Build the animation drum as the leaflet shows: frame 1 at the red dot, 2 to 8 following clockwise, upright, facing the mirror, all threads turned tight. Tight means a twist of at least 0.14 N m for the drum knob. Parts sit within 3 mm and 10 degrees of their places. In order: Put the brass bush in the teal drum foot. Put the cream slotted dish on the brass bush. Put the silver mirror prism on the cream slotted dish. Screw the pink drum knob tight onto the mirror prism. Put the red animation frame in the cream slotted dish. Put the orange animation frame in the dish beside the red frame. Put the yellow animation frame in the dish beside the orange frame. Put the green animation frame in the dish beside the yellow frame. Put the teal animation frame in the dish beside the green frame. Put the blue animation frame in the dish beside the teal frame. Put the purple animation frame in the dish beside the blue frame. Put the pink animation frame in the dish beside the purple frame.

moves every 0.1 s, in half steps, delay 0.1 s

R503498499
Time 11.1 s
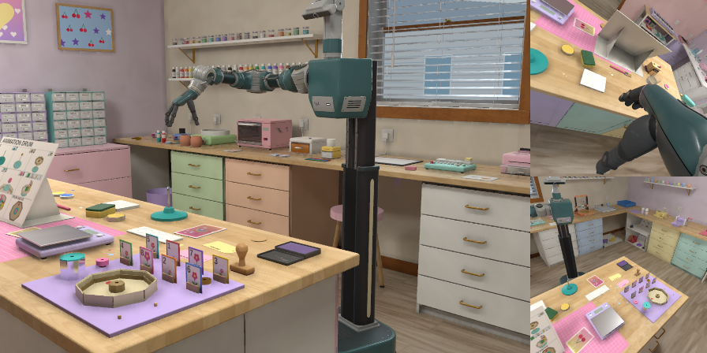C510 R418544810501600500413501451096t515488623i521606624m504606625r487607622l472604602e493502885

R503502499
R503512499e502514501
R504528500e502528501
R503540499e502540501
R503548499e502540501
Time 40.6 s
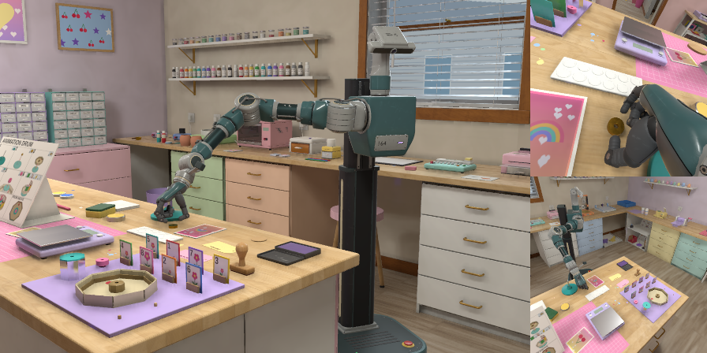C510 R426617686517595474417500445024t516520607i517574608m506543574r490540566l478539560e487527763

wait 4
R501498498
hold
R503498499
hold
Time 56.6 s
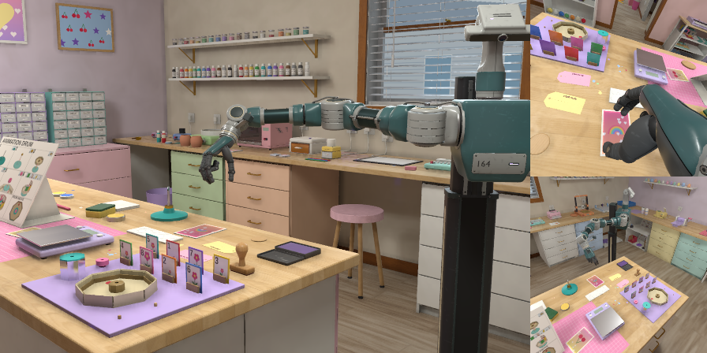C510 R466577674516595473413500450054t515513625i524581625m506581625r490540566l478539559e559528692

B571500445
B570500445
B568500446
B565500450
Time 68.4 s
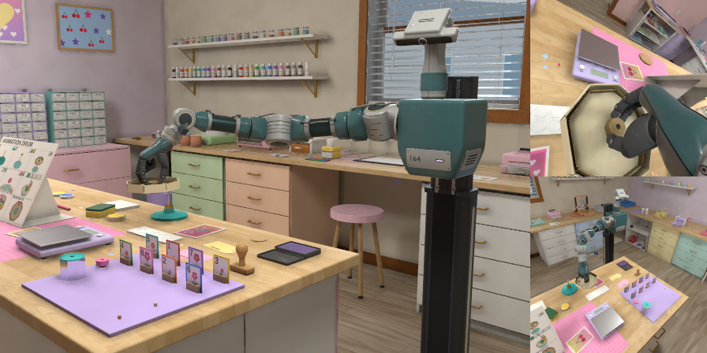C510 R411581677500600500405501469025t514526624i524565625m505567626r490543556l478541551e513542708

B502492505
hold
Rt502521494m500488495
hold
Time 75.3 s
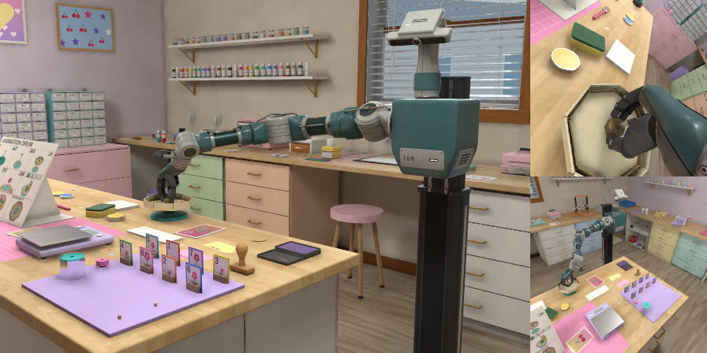C510 R416603718501600502431499572029t515525624i524566625m506570625r490543556l478541551e515542720

R504460502t500490500i500512500m500512499r500498504l500499504
R504438502t500486500i500516500m500515500l500499503
R503420499t500483500i500518500m501517500r500499507l501499506
R499404482500496500500t500485500i500515500m501512500
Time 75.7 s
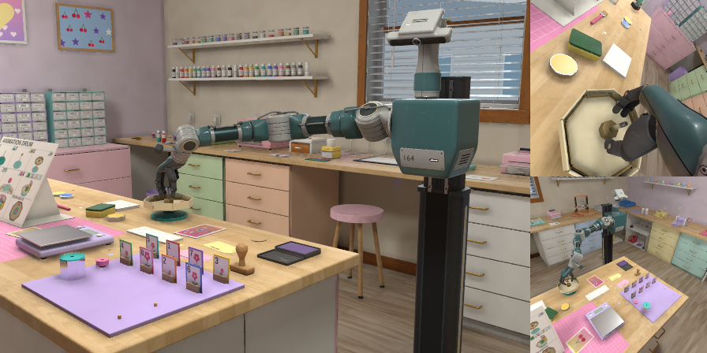C510 R416596718501600502431499572049t515516625i524578625m506581625r490541559l478540554e516540720

R493404464500490500500l501499504
R480432429499476502500r500500502l500500502e480500467
R471466405497462501500r500500502
R468490397498460499500l500500501
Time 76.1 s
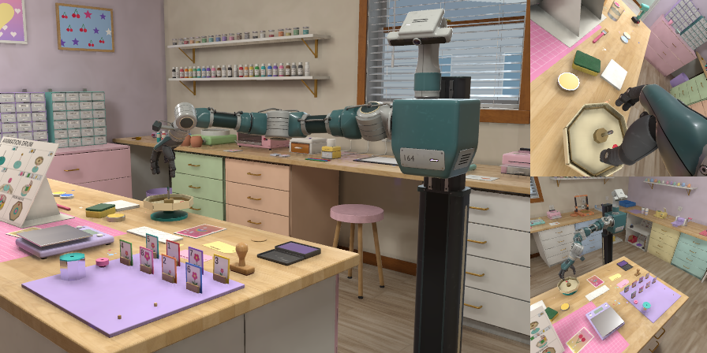C510 R414578711500600502425499566077t514501625i524593625m507593625r490541564l479539559e514539717

R471498410498466499500
R480498429499474502500
R489496453499482502500
R496498476499490502500
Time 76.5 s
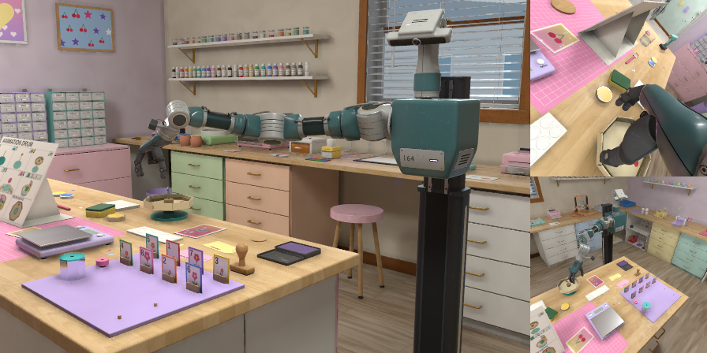C510 R407577692501600501411500545078t514500624i524593625m507593625r490541566l479539560e509541708

hold
hold
hold
B500501500
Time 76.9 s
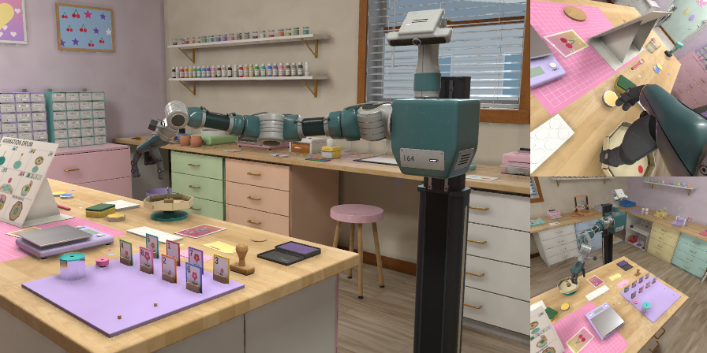C510 R406577689500600500409500541078t514500624i524593625m507593625r490541566l479539560e508541706

B500507500
B500519500
B500533499
B499546499
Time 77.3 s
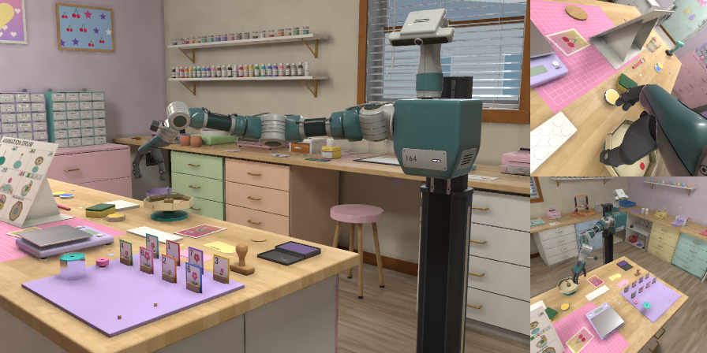C510 R409578686500600500409500541078t514500624i524593625m507593625r490541566l479539560e510541704

B499556499
B499562499
B499565499
B499565499
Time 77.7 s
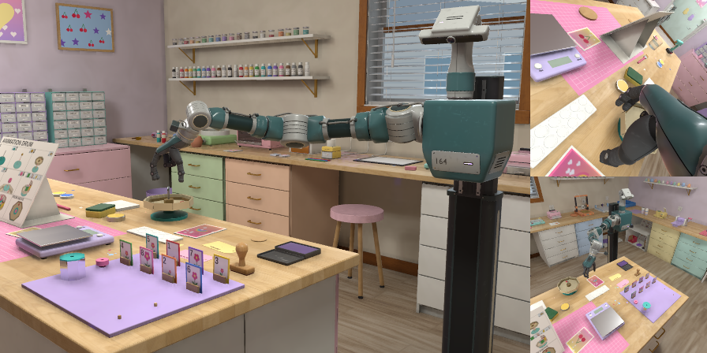C510 R428577671500600500409500542078t514500624i524593625m507593625r490541566l479539560e527541690

B499563499
B500557499
B500548499
B500536499
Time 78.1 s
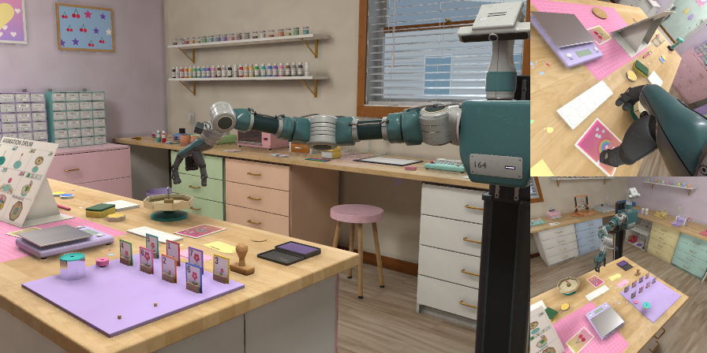C510 R447577654500600500409500542078t514500624i524593625m507593625r490541566l479539560e546541673

B499523499
B500509500
B503501500
B509499500
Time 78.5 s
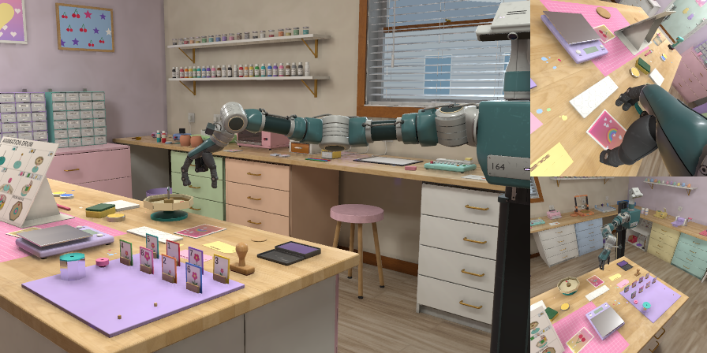C510 R453577649500600500409500542078t514500624i524593625m507593625r490541566l479539560e555541665

B516501499
B523503500
B529505500
B535505500
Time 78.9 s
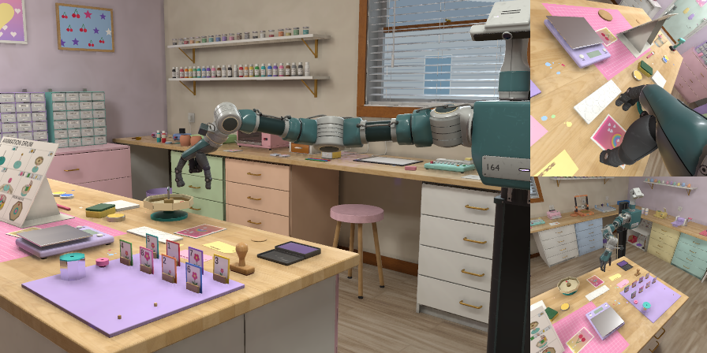C510 R448577644500600500409500542078t514500624i524593625m507593625r490541566l479539560e551541662

B541505499
B545505499
B549506499
B553506499
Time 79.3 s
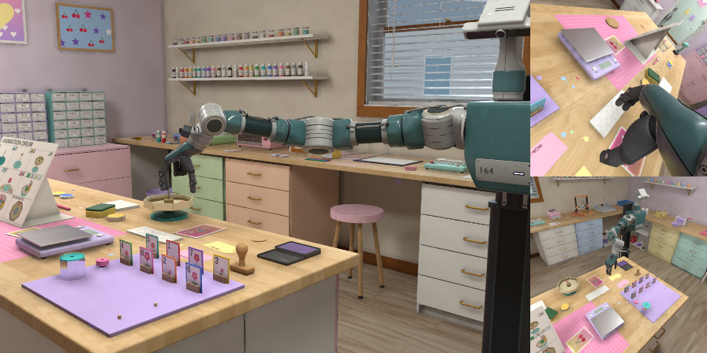C510 R438577631500600500409500542078t514500624i524593625m507593625r490541566l479539560e541541648

B556506499
B558506499
B559507499
B560507499
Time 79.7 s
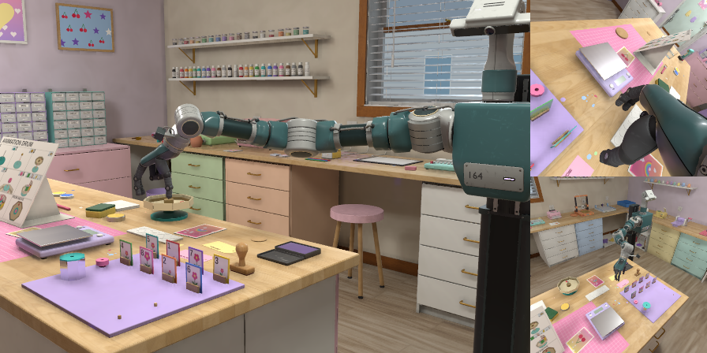C510 R424577612500600500410500543078t514500624i524593625m507593625r490541566l479539560e528541630

B560507499
B559507499
B557507499
B555506499
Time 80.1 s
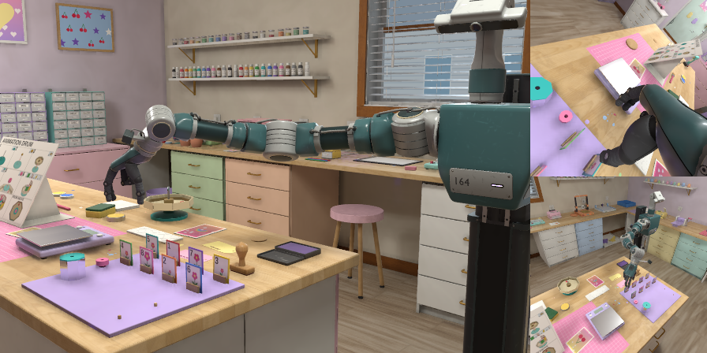C510 R409577593500600500410500543078t514500624i524593625m507593625r490541566l479539560e513541611

B552506499
B548505499
B544505499
B539504499
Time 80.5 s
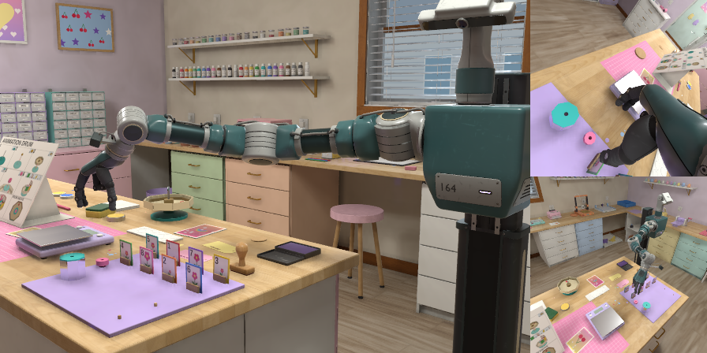C510 R397577576500600500410500543078t514500624i524593625m507593625r490541566l479539560e500541594

B533504499
B527503500
B521502500
B515502500
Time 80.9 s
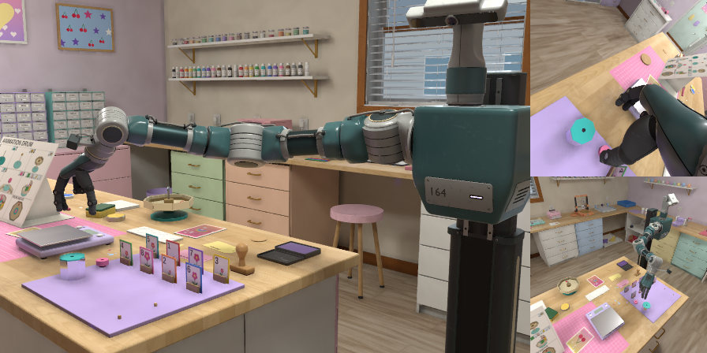C510 R389577566500600500410500543078t514500624i524593625m507593625r490541566l479539560e492541583

B508501500
hold
hold
hold
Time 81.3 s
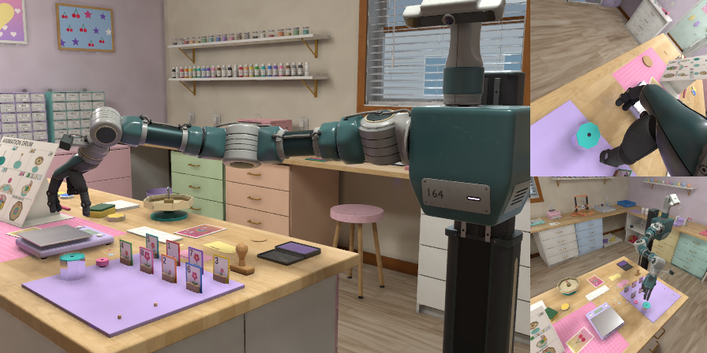C510 R387577564500600500410500543078t514500624i524593625m507593625r490541566l479539560e489541579

hold
hold
hold
hold
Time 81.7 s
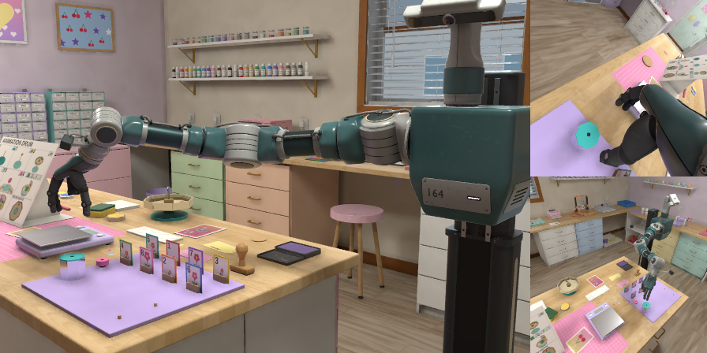C510 R387577564500600500410500543078t514500624i524593625m507593625r490541566l479539560e489541579

hold
R503522497
R503550495500498500500
R502580492
R502592492500498500500
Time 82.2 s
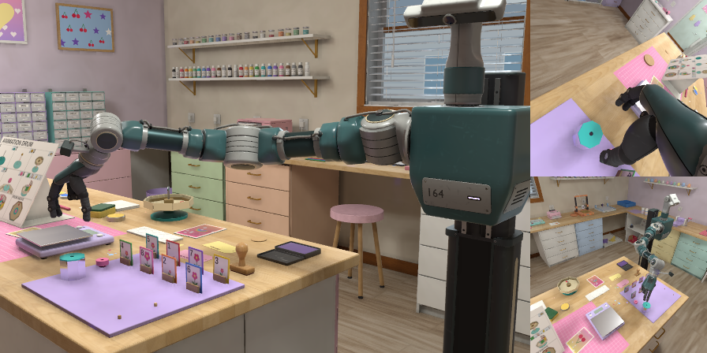C510 R387582563500600500410500543078t514500624i524593625m507593625r490541566l479539560e489543579

R503582495
R502558496499498502500
R503528497
hold
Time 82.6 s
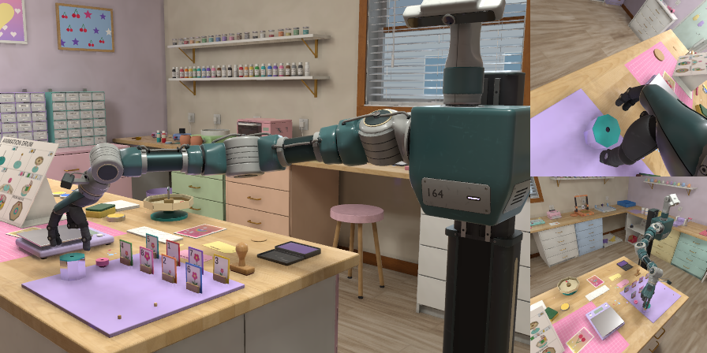C510 R386599562500600500409500542078t514500624i524593625m507593625r490541566l479539560e490548578

R504498500
hold
R504500500t501502500i500497500m500497500
R504510502500498500500t501504500i500495500m500495500
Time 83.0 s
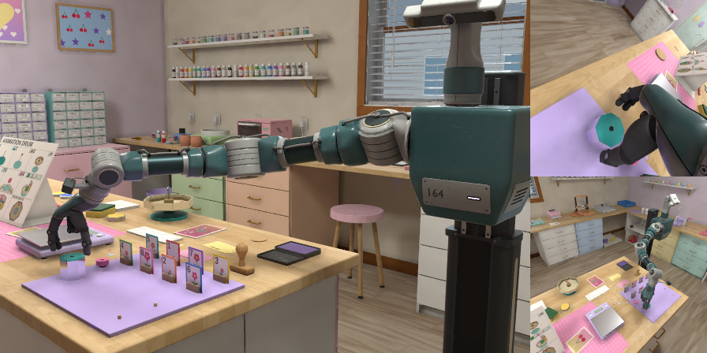C510 R386600562500600500409500541078t514500624i524593625m507593625r490541566l479539560e490548578

R504522502t500504500i500494500m500495500
R504530502500498500500t500504500i500494500m500495500
R504530502t500504500i500494500m500495500
R504524500t500504500i500495500m500495500
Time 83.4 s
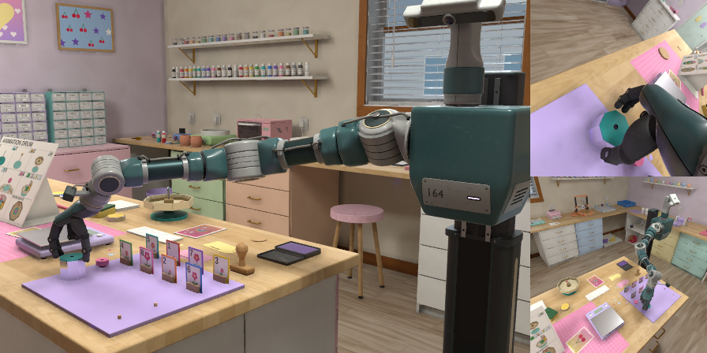C510 R386605562500600500408500540067t515505624i524586625m507587625r490541566l479539560e490550578

R504518500t500504500i500495500m500495500
R504508500t500504500i500495500m500495500
Rt500504500i500495500m500495500
Rt500504500i500495500m500495500
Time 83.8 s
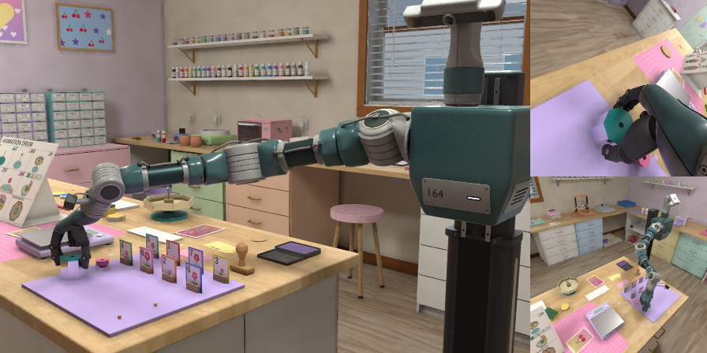C510 R386609563500600500408500540056t515510624i524580625m506581625r490541566l479539560e490551577

Rt500499500i499500500m500495500
Rt500503500i499499500m500499500
Rt501511499i499496499m500497499r500500498l500500498
Rt501518498i500492499m500495498r500500497l501500497
Rt501519498i500492499m500493498
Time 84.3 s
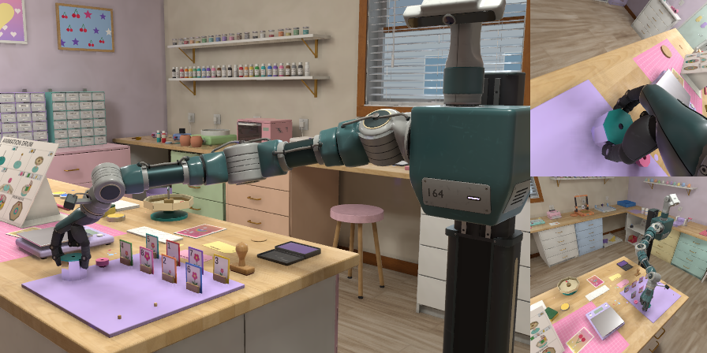C510 R386609562500600500408500540054t515509624i523578625m507578625r490541566l479539560e490551577

R504494500t501519498i499490499m499491498r500500497l501501497
R504488500i499489499m499490498r500500497
R504466500l500500498
R504440500r500500497l500500498
